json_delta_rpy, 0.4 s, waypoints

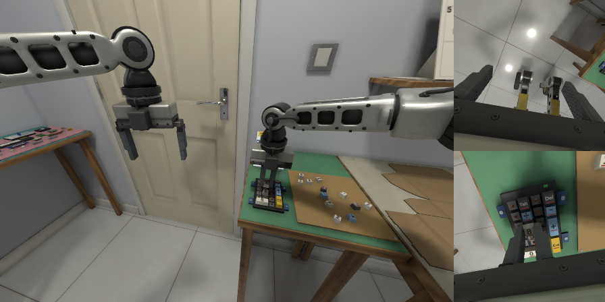R 500 -126 40, 0 0 -100, -24 -97 0, 15. L 447 164 172, 0 0 -100, 0 -100 0, 110. Base. Camera 131 0 355, 88 0 -48, 0 -100 0

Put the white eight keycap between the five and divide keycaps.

{"right": {"position": {"x": 0.0, "y": 0.0, "z": -13.0}, "grip": 0.00}, "left": {"position": {"x": 0.0, "y": 0.0, "z": -0.1}}, "base": {"forward": 0.1, "left": 0.1, "turn_left": 0.0}}
